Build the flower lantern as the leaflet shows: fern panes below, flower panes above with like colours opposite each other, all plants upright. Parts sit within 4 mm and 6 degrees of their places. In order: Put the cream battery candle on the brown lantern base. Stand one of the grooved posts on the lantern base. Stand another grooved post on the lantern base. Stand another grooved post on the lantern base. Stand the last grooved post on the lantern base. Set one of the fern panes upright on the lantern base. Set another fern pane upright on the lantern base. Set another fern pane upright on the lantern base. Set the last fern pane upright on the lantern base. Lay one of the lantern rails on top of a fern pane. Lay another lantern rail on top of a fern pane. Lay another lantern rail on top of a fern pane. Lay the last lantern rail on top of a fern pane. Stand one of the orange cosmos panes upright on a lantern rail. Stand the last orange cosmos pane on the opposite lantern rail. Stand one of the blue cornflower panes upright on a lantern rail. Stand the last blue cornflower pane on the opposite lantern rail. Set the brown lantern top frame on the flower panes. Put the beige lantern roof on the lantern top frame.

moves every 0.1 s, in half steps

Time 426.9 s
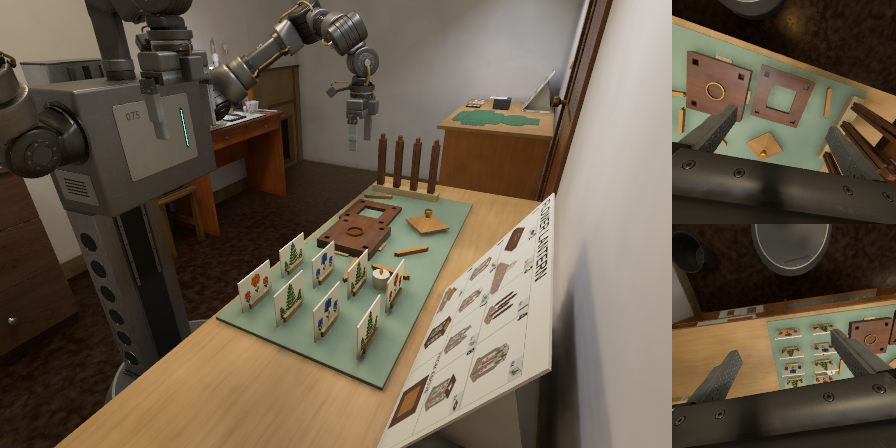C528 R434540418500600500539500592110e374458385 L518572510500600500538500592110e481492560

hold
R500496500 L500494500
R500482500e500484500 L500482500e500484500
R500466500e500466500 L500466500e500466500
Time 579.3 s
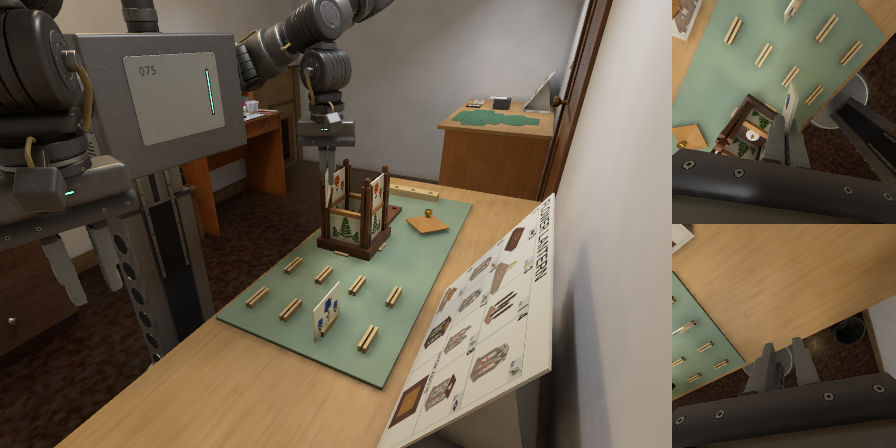C528 R439560326500600500432500427022e379479326 L497569432500600499400500503002e518480485

L525434548502460501500e499456562
L528444552502460501500e497456565
L527454557500460500500e491452567
L528464559501460498500e496464567
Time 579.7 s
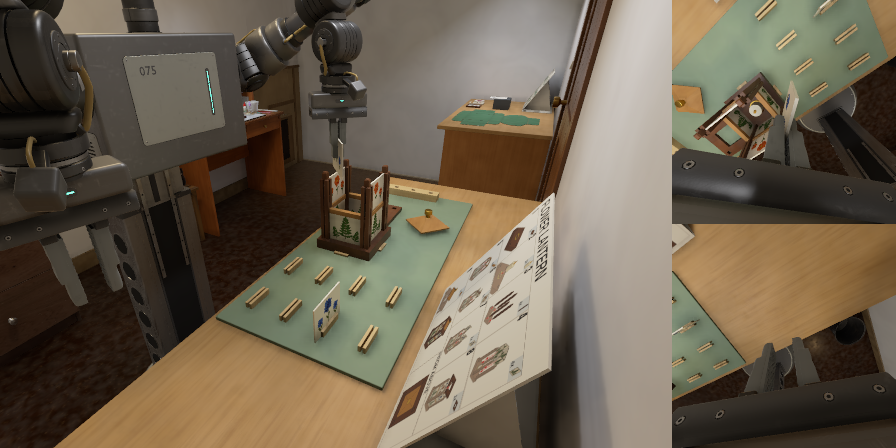C528 R439560326500600500432500427022e379479326 L502559441500600499402500479002e518472499

L529474561501460498500e501478566
L529482561502460501500
L531488562502460501500
L531494562500462500500
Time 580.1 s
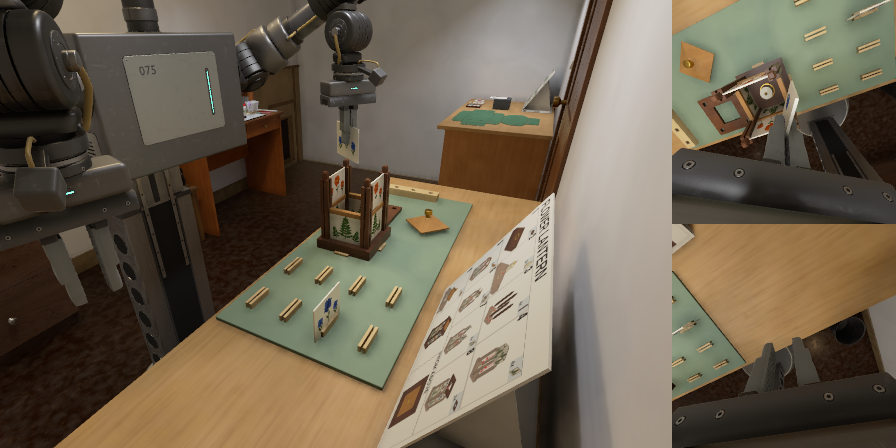C528 R439560326500600500432500427022e379479326 L508555454500600500413500450002e519469512

L530500559500462500500e501498563
L528504559500460500500e494490559
L525506556500460500500e495494554
L523510552500460500500
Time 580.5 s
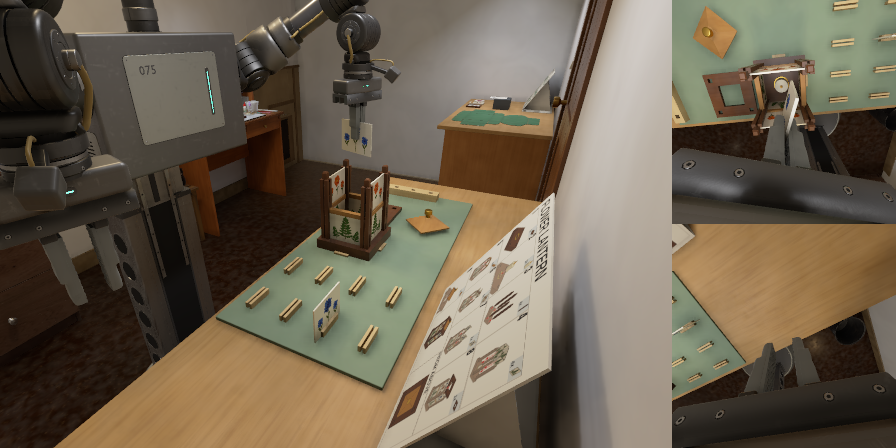C528 R439560326500600500432500427022e379479326 L514556465500600499430500429002e519468524

L524512550500460500500
L523514544501460498500
L521514541501464498500
L518514538502474501500
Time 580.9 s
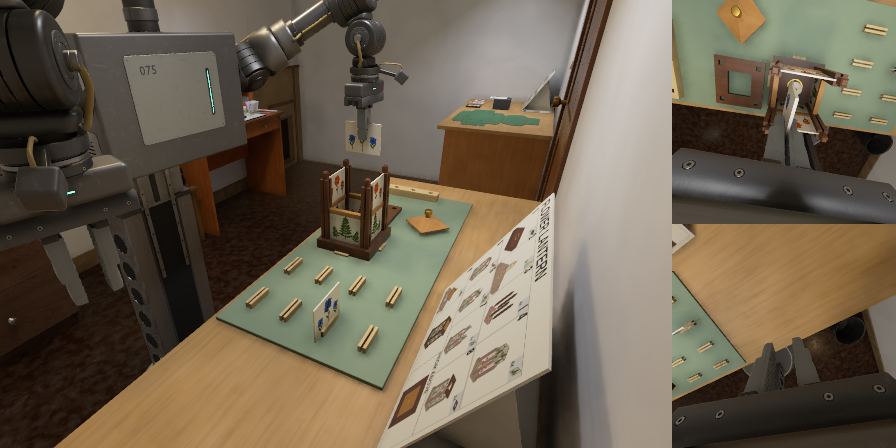C528 R439560326500600500432500427022e379479326 L518558474500600500450500413002e520472533

L517514536502486501500
L510510524
L505504511
hold
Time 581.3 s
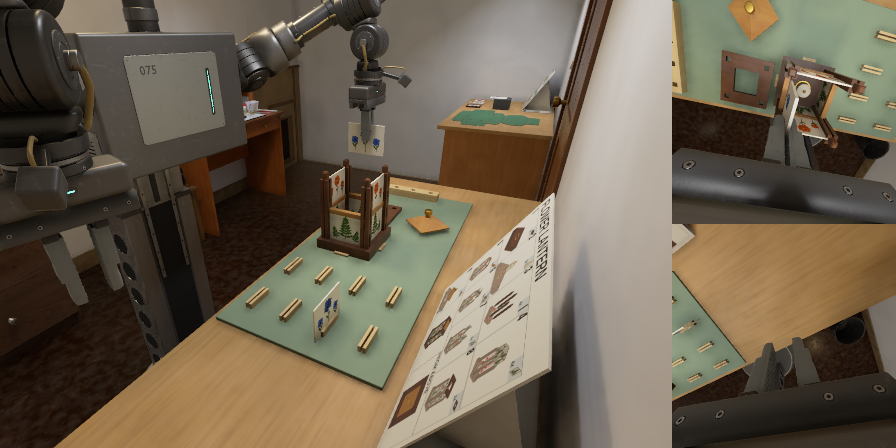C528 R439560327500600500432500427022e379479326 L520560478500600500454500411002e520474537

hold
hold
hold
L500518500
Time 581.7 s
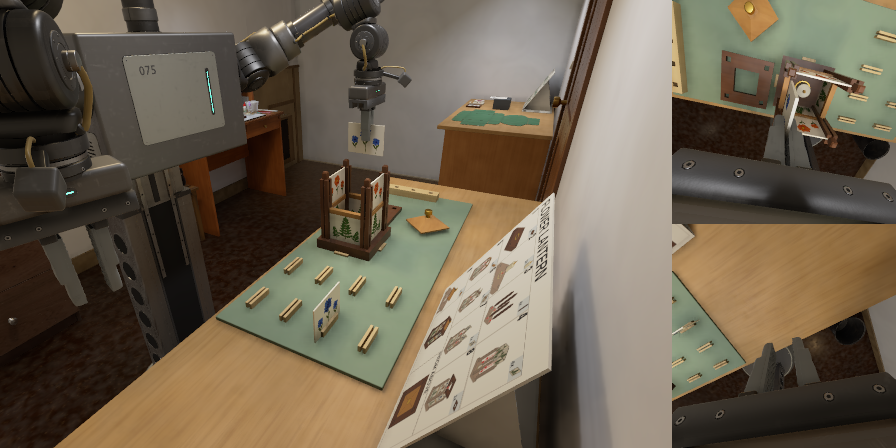C528 R439560326500600500432500427022e379479326 L520560478500600500454500411002e520474537

L499536502
L499544502
L500542500498500499500e511520498
L500540500e511518495
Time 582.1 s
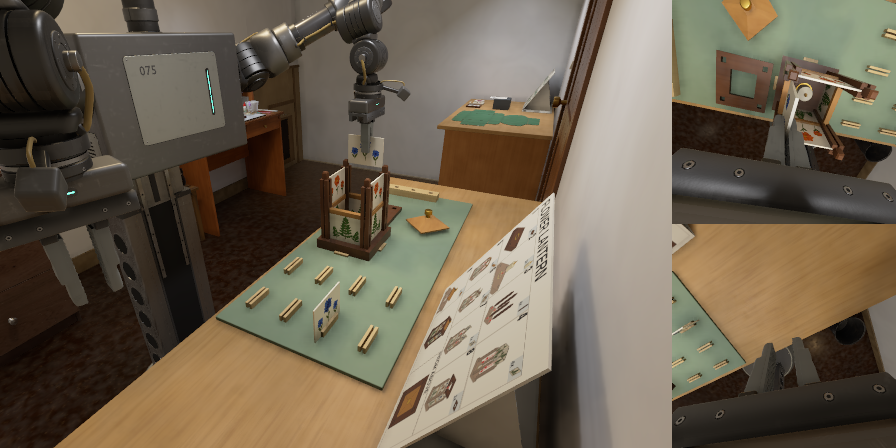C528 R439560326500600500432500427022e379479326 L520567478500600500454500411002e523478536

L499544502e512522493
L498560499e519536489
L500578500e524550485
L500580500e524550482
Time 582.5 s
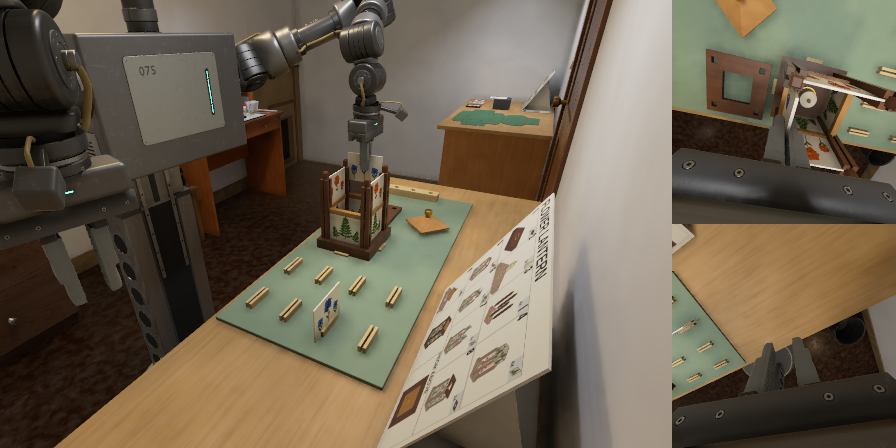C528 R439560326500600500432500427022e379479326 L520581478500600500454500411002e526485534

L500568500e519542486
L500544500e511528491
L498522499
hold
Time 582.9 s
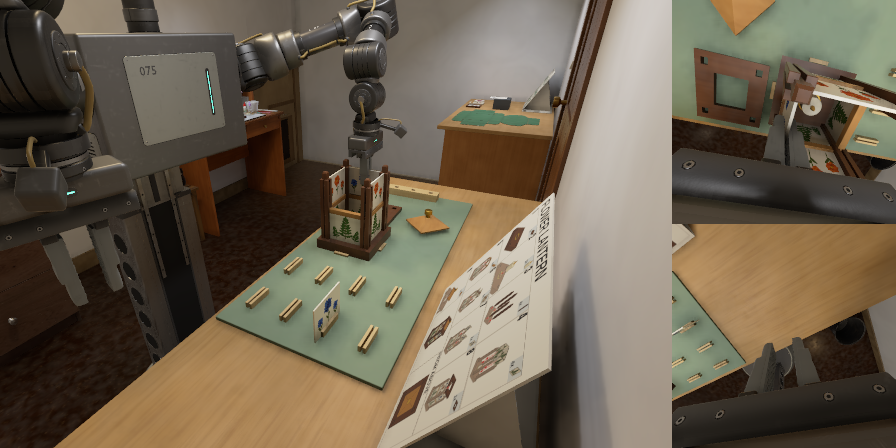C528 R439560326500600500432500427022e379479326 L520589478500600500454500411002e529491531

L500500500
hold
hold
hold
L500500500500500500520
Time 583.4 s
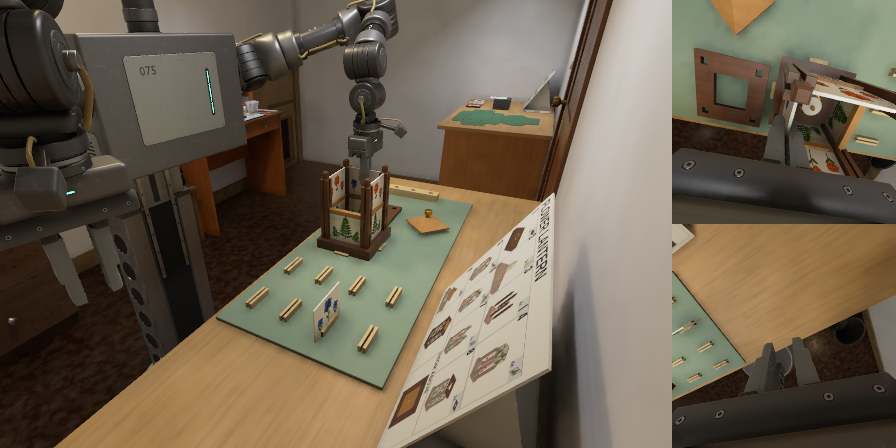C528 R439560326500600500432500427022e379479326 L520589478500600500454500411002e529491531

hold
hold
hold
hold
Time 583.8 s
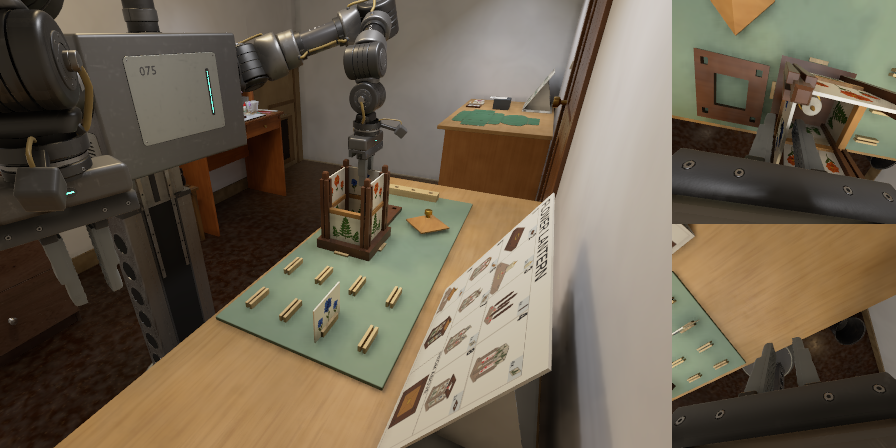C528 R439560326500600500432500427022e379479326 L520589478500600500454500411022e529491531

hold
L500484500
L500458500
L498426499
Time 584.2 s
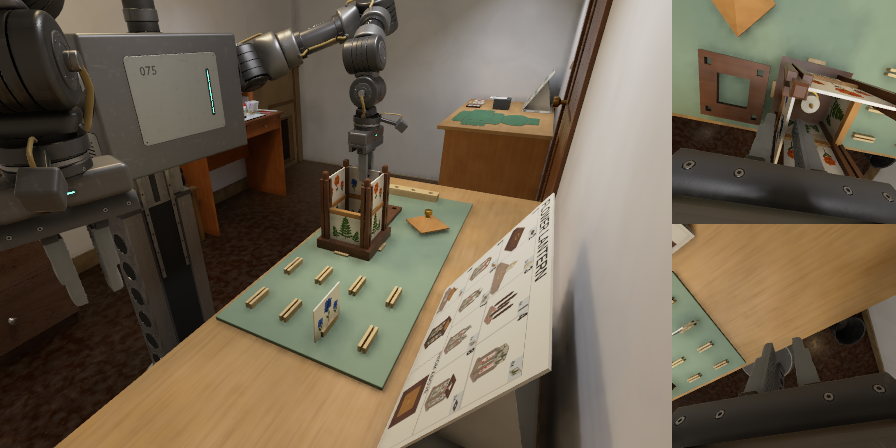C528 R439560326500600500432500427022e379479326 L520586478500600500454500411022e528489532

L498402496500498500500
L495396482500490500500e469432503
L490408457500478500500e473436472
L484436434500468500500e482450444
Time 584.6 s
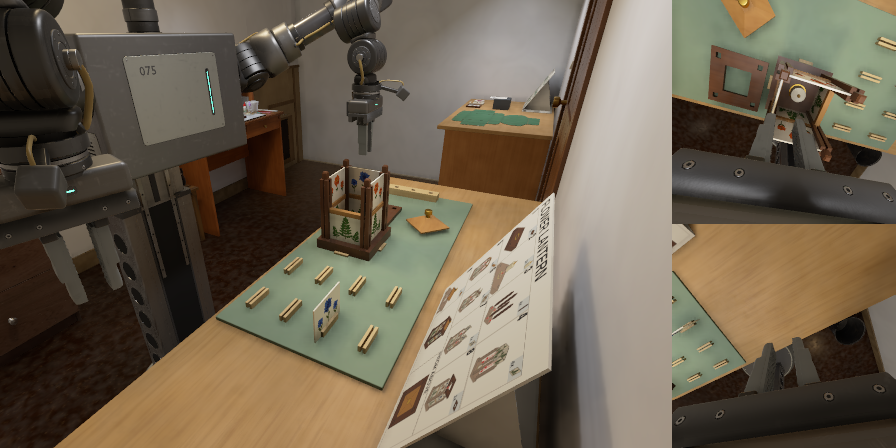C528 R439560327500600500432500427022e379479326 L518565473501600500462500407022e523477533

L481466420502462501500e491470424
L479492416502460501500e498488417
L479508416500460500500e500500413
L481516417498460499500e500508413
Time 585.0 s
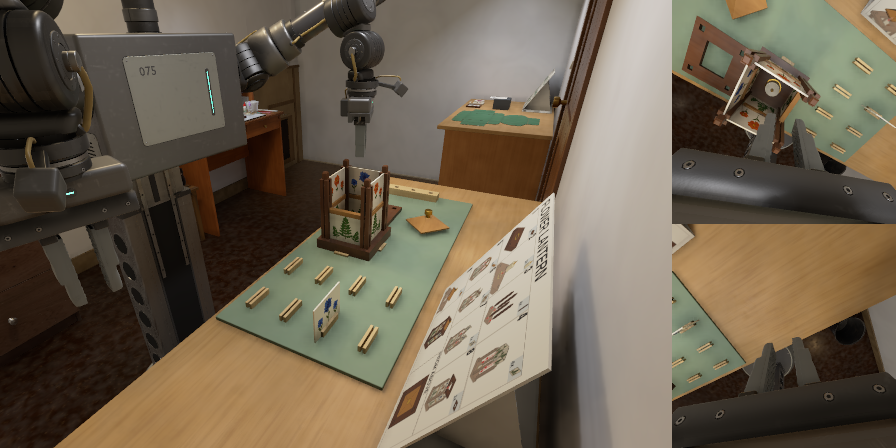C528 R439560326500600500432500427022e379479326 L515564457500600500488500401022e522474517

L480522419499460502500e499514412
L479528416499460502500
L479532416500460500500
L481536417498460499500
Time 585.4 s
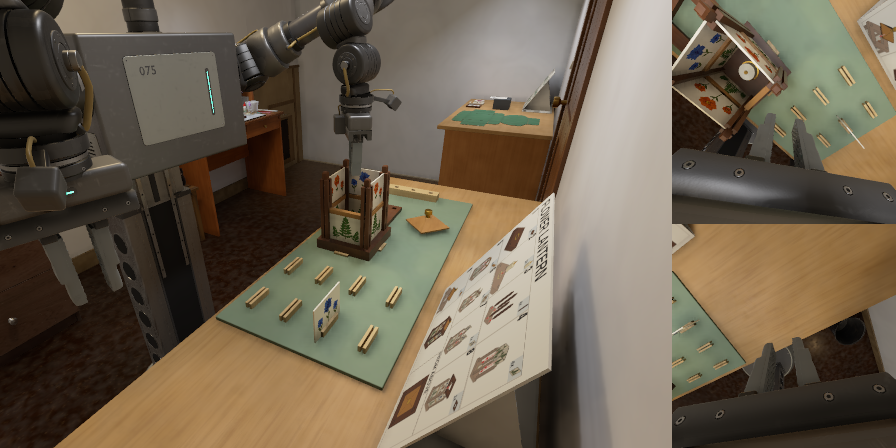C528 R439560326500600500432500427022e379479326 L511569442500600500512501401022e521477499

L481538417498460499500
L481540417498460499500
L481542417500460500500
L479544416500460500500
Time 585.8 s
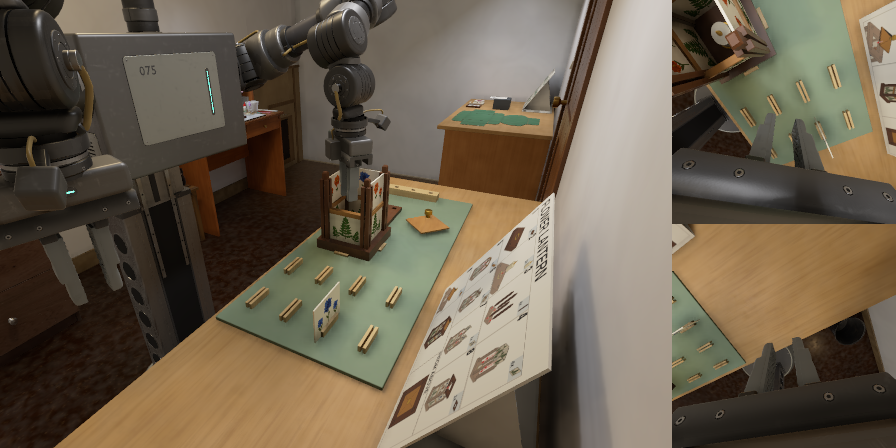C528 R439560327500600500432500427022e379479326 L507576426500600500539500408022e519485482

L479546416498460499500e473540419
L478546418498460499500
L480548419498460499500
L481550417498460499500
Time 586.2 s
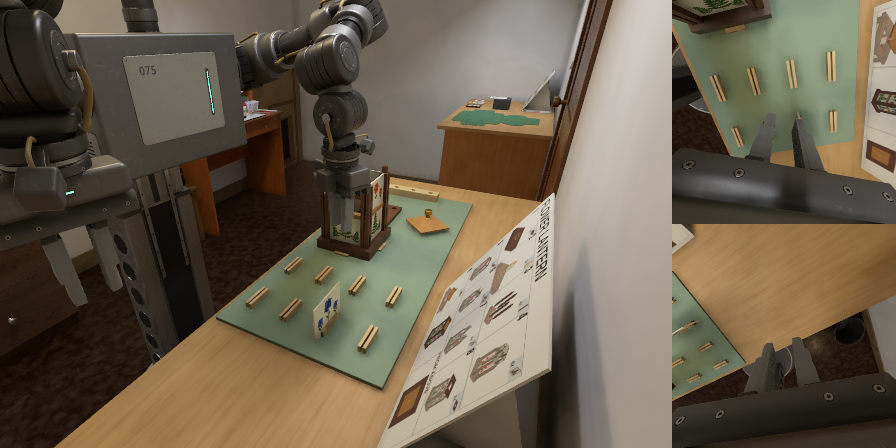C528 R439560326500600500432500427022e379479326 L503587408500600500565500424022e513493466

L481552417498460499500
L481554417500460500500
L481554417500460500500
L483548426498466499500
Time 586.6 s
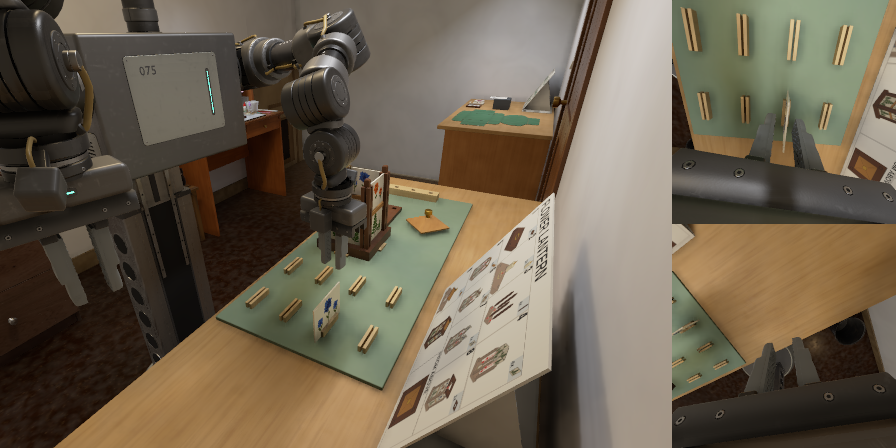C528 R439560326500600500432500427022e379479326 L499597391499600501583501444022e503505451

L486538442498472499500
L491526463498482499500
hold
hold
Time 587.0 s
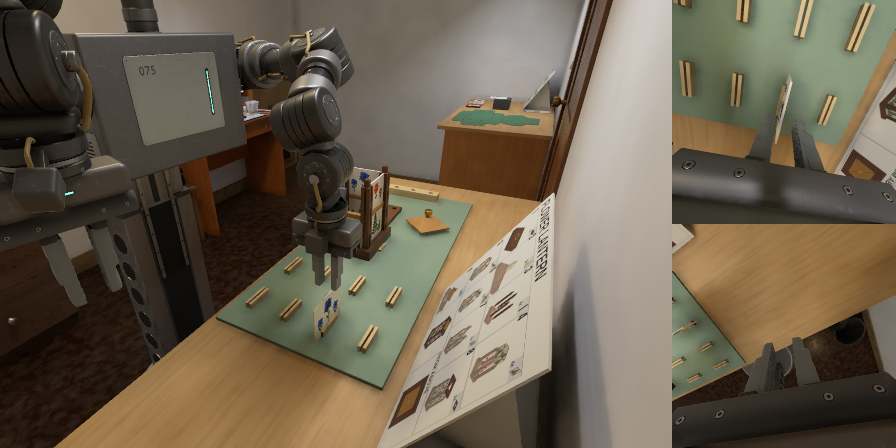C528 R439560326500600500432500427022e379479326 L497602385500600500589500454022e495512443

hold
hold
L500528500
L497556501
